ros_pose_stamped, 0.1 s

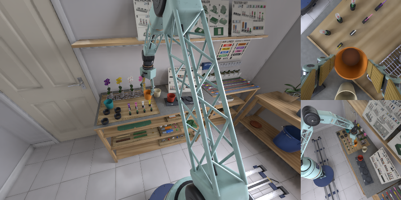R 860 16 166, 1 1 -100, 79 61 1, 86. Camera 62 189 744, 74 -18 -65, -24 -97 0
pose: {position: {x: 0.8595, y: 0.0163, z: 0.1662}, orientation: {x: 0.440, y: 0.898, z: 0.007, w: 0.000}}
gripper: {position: 0.0862}

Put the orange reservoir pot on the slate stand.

pose: {position: {x: 0.8536, y: -0.0368, z: 0.1742}, orientation: {x: 0.440, y: 0.898, z: 0.001, w: 0.002}}
gripper: {position: 0.0805}
